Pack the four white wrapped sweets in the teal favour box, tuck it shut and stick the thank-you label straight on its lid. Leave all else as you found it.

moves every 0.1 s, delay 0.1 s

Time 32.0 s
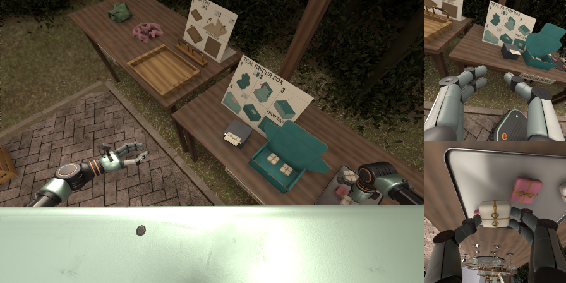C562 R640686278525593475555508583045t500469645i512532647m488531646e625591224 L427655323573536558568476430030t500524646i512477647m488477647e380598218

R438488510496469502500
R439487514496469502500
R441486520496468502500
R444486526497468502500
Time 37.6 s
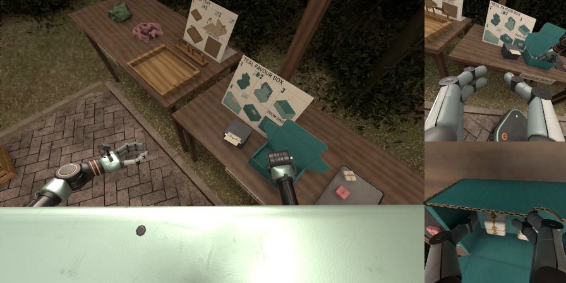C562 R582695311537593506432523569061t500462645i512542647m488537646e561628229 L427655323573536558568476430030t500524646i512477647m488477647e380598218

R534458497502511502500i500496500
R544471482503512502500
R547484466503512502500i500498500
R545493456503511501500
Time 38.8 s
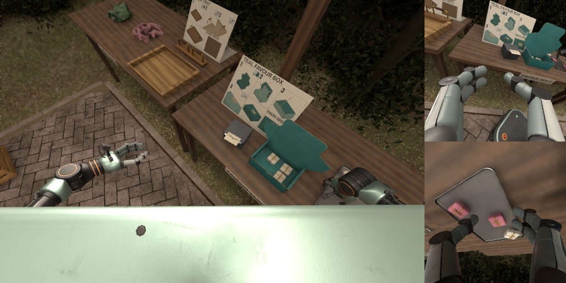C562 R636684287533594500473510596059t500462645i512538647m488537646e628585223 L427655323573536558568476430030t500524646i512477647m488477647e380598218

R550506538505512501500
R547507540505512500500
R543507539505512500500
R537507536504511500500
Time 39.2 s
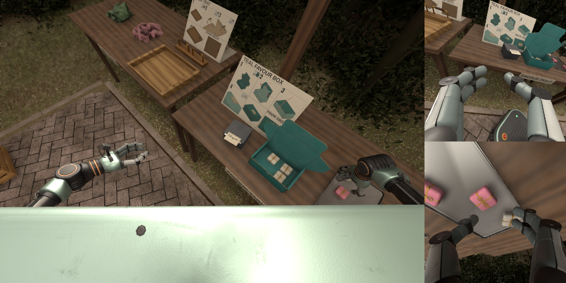C562 R657687303531595500491503600059t500462645i512538647m488537646e623597235 L427655323573536558568476430030t500524646i512477647m488477647e380598218

R526505527503507500500
R511502513
R502500502500500499500
hold
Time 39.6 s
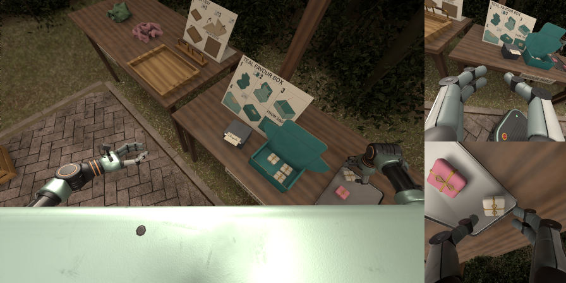C562 R666689312530595501500499600059t500462645i512538647m488537646e619602244 L427655323573536558568476430030t500524646i512477647m488477647e380598217

hold
R502508498
R506517498
R506520498500501499500
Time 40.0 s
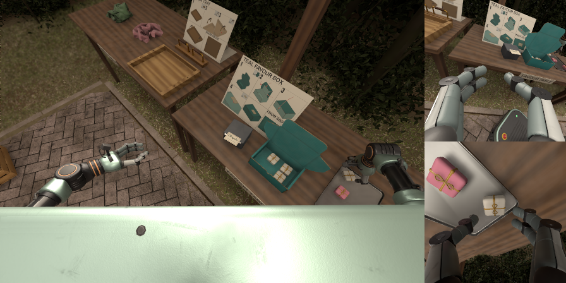C562 R667691312531595501500500600059t500462645i512538647m488537646e617603246 L427655323573536558568476430030t500524646i512477647m488477647e380598218

R506518498
R505517498
R505514498
R503508499
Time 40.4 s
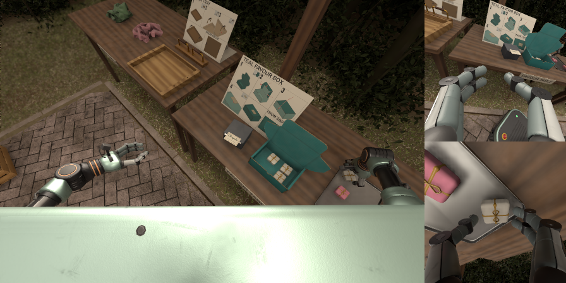C562 R669699311531595500501500600059t500462645i512538647m488537646e613606251 L427655323573536558568476430030t500524646i512477647m488477647e380598218

hold
hold
hold
Rt500505500i500495500m500495500
hold
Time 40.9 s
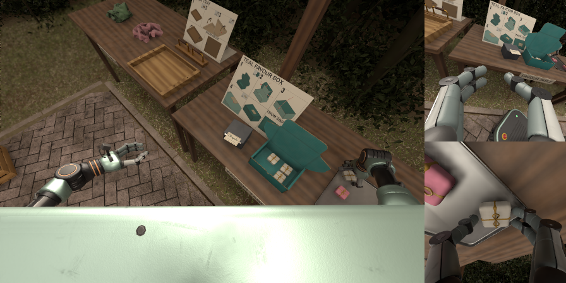C562 R670700311532595500500500600058t500462645i512538647m488537646e613607252 L427655323573536558568476430030t500524646i512477647m488477647e380598218

Rt500505500i500495500m500495500
Rt500505500i500495500m500495500
Rt500505500i500495500m500495500
Rt500499500i500495500m500501500
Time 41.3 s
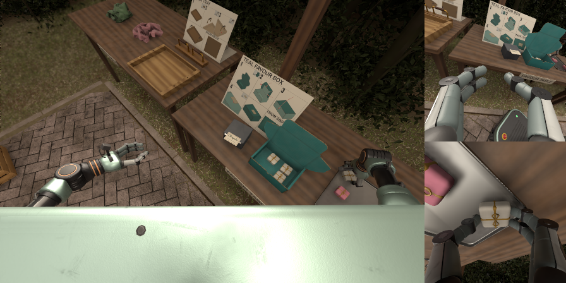C562 R670700311532595500500500600047t500467646i512532647m488532647e613607252 L427655323573536558568476430030t500524646i512477647m488477647e380598218

Rt500502500i500499500m500499500
Rt500506499i500496499m500496499
Rt500511498i500494499m500492499
Rt500511497i500493498
R498491498500499500500i500492498m500491498
R494477495500498500500t500510498
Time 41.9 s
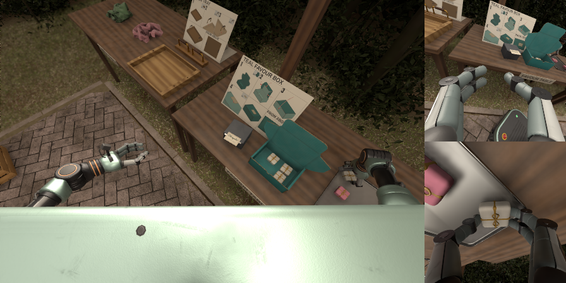C562 R670700311532595500500500600046t500469645i512531647m488531647e614606251 L427655323573536558568476430030t500524646i512477647m488477647e380598218

R485470488501496500500
R471475479501494500500
R460483472501492499500
R452488468501490499500
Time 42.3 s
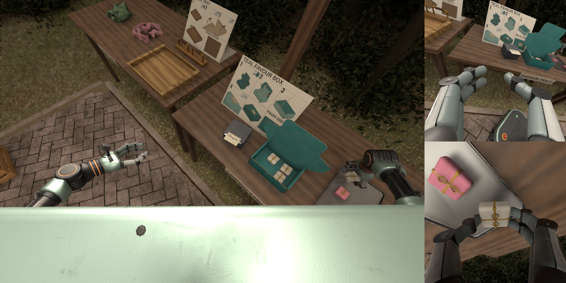C562 R661690305532595503494499600045t500468645i512531646m488531646e622597233 L427655323573536558568476430030t500524646i512477647m488477647e379598218

R448492466501489500500
R443495465501488501500
R442495468502488501500
R441492475502488501500
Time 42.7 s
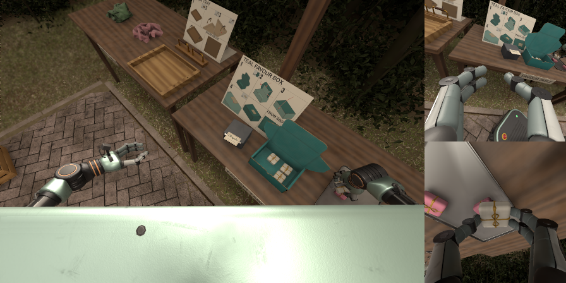C562 R642687293532594509480498598045t500468645i512531646m488531646e627587222 L427655323573536558568476430030t500524646i512477647m488477647e380598218

R439489484503487502500
R439486500503487502500
R442484515503488502500
R445484526503488502500
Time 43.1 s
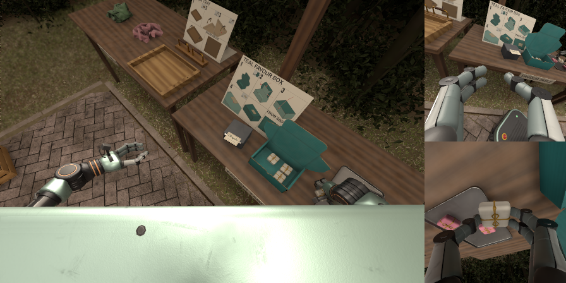C562 R615683288528594519461493592045t500468645i512531646m488531646e621591211 L427655323573536558568476430030t500524646i512477647m488477647e380598218

R445486531503488503500
R445489534503488503500
R446493535503488503500
R446497535503489503500
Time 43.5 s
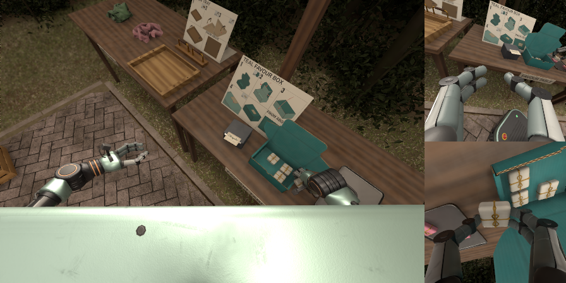C562 R592677301520594527446487583045t500468645i512531646m488531646e595613209 L427655323573536558568476430030t500524646i512477647m488477647e380598218

R447500534503489502500
R451501531502490502500
R458502527502491502500
R474501516501494501500
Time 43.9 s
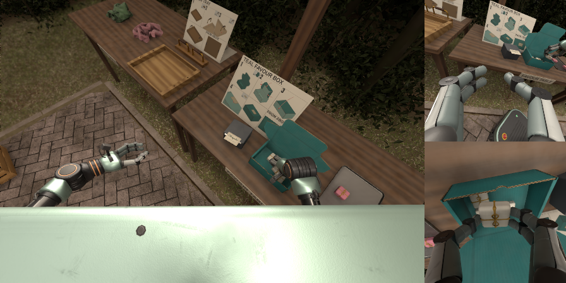C562 R571677315513594533435483574045t500468645i512531646m488531646e565625217 L427655323573536558568476430030t500524646i512477647m488477647e380598218

hold
hold
hold
hold
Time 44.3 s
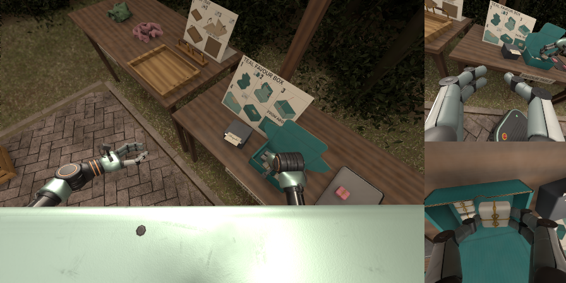C562 R566678317511593534432483571045t500468645i512531646m488531646e561626218 L427655323573536558568476430030t500524646i512477647m488477647e380598218

hold
R501500500
hold
hold
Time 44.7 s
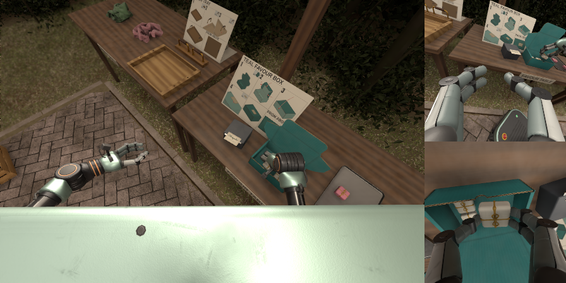C562 R566678317511593534432483571045t500468645i512531646m488531646e562626218 L427655323573536558568476430030t500524646i512477647m488477647e380598218

R501499499
hold
R501501500
R503514504
R505527509500500501500
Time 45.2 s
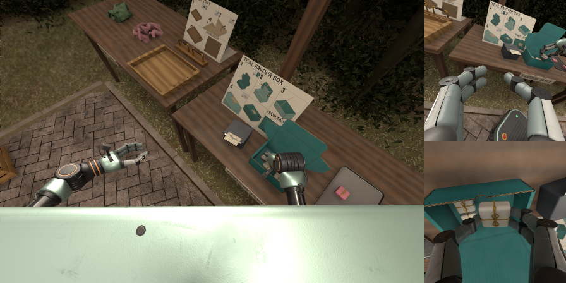C562 R566678318511593534432482571045t500468645i512531646m488531646e562626218 L427655323573536558568476430030t500524646i512477647m488477647e380598218

R506534512
R506533512
R505527509
R503522507
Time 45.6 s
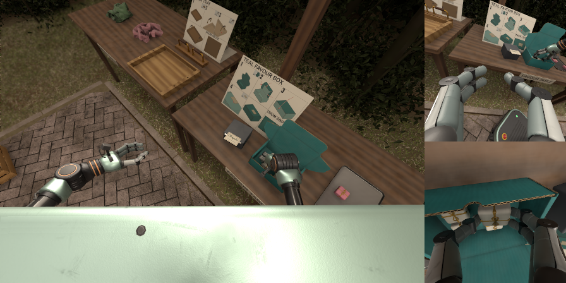C562 R569693323511594533432482571045t500468645i512531646m488531646e564627224 L427655323573536558568476430030t500524646i512477647m488477647e380598218

R502517505
R502513504
R502507502
hold
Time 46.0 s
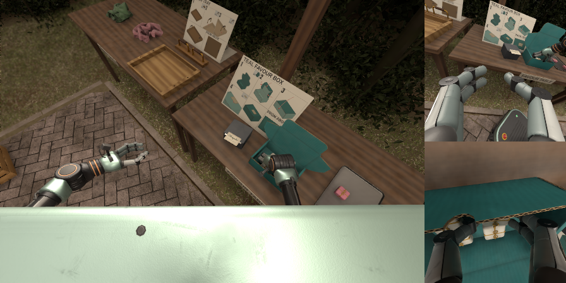C562 R569699325511594534432482571045t500468645i512531646m488531646e564628228 L427655323573536558568476430030t500524646i512477647m488477647e380598218

hold
R501500500
hold
R501500499
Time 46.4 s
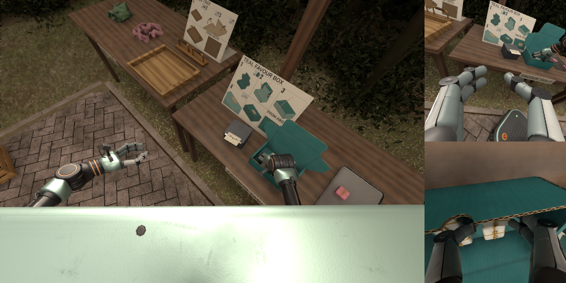C562 R569699325511594534432482571045t500468645i512531646m488531646e564628228 L427655323573536558568476430030t500524646i512477647m488477647e380598218

hold
Rt500510498i500494499m500494499 L502499499t500499500
Rt500504499i500497500m500497500 L510504500501504503500i500501500m500501500
R500501499t500499500i500501500m500501500 L522510501503508506500
Rt500498500i500502500m500502500 L529513503504511508500
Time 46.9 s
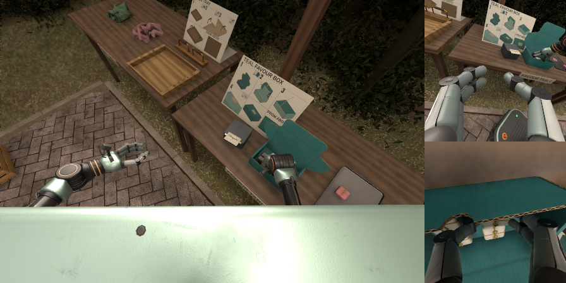C562 R569699325511594534432482571046t500468645i512532647m488531646e564628228 L430656323574537556565479427029t500524646i512477647m488477647e384602219

R501499499t500497500i500503500m500503500 L530513503504511508500
R500489496t500496500i500504500m500504500 L530513503503511508500
R498476492t500495500i500504500m500504500 L531513503503511508500
R496462492499501502500 L530513503503511508500
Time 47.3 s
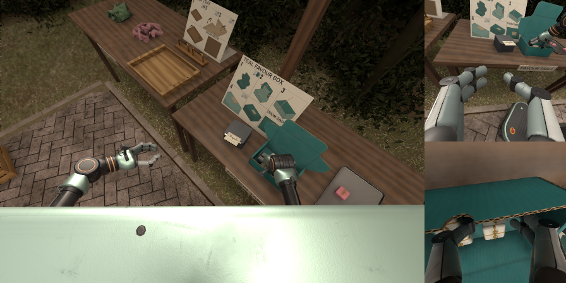C562 R569696324511594534432482571054t500464645i512535647m488535646e564627225 L442663324578543546555490417028t500523646i512478647m488478647e396614222

R495453494498502504500t500498500 L530512503503511508500
R489452502496504510500 L530512503503511508500
R480454511494506516500 L531512504503511508500
R472463521492508521500 L531512504503511508500
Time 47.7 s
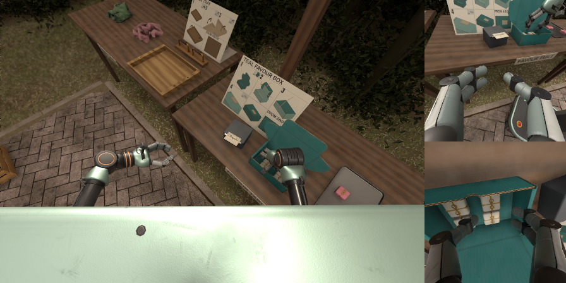C562 R566680323505595531436479574058t500462645i512537647m488537646e566627226 L453668326579549537544498410028t500523646i512478647m488478647e407621227

R464470527490509524500 L532511505503511509500
R461476529490510526500 L531511505503511509500
R461478528491510526500 L530510504503510508500
R474485518494506518500 L521507501502507505500
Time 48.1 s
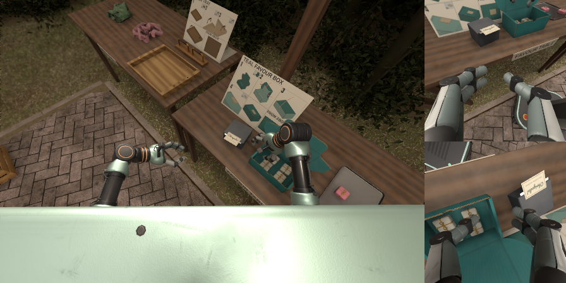C562 R549666333474595519457471585058t500462645i512537647m488537646e568628247 L467674328577558526527507404028t500523646i512478647m488478647e425627234

R489492507 L509502499
R498498499500501502500
hold
hold
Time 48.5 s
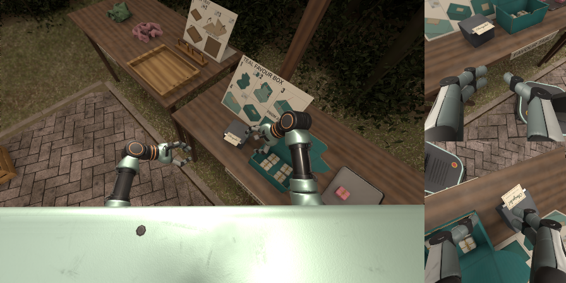C562 R544664337463592516464470588058t500462645i512537647m488537646e568628250 L471675328576560523522509403028t500523646i512478647m488478647e427628235

hold
hold
hold
R500500500
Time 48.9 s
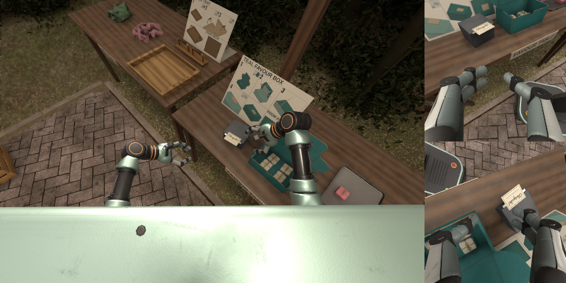C562 R544664337463592517464470588058t500462645i512537647m488537646e568628250 L471675328577560523523509403028t500523646i512478647m488478647e427628235

hold
R499499499
hold
R500499499
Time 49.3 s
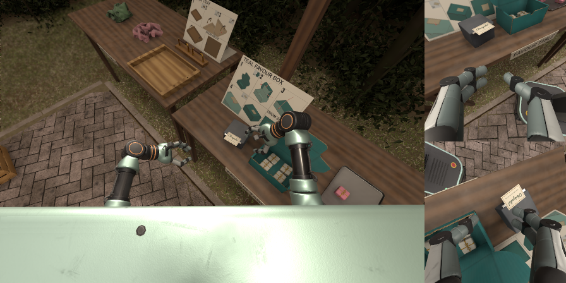C562 R544664337463592517464470588058t500462645i512537647m488537646e568628250 L471675328577560523523509403028t500523646i512478647m488478647e427628235

B500500498
B500501492
B501503481
B502505469
B503507458
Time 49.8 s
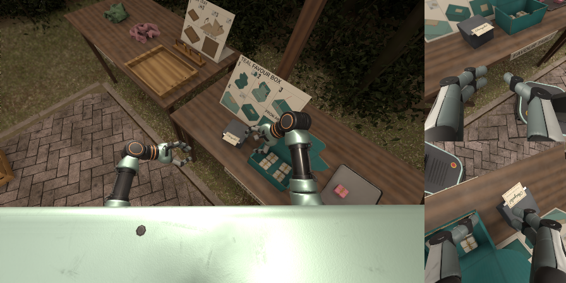C562 R544664337463592517464469588058t500462645i512537647m488537646e568628249 L471675328577560524523509403028t500523646i512478647m488478647e427628237

B503508448
B504509438
B504510432
B505511425
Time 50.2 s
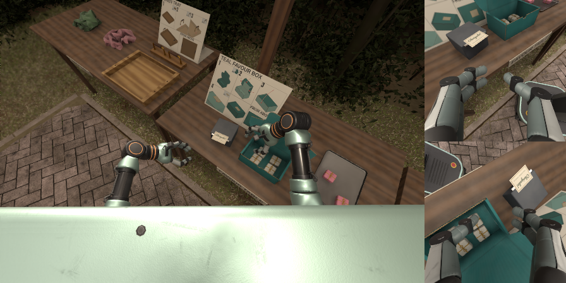C562 R544664337463592517464470588058t500462645i512537647m488537646e568628248 L471675328577560523523509403028t500523646i512478647m488478647e427628238

B505512422
B506512418
B505512419
B505512417
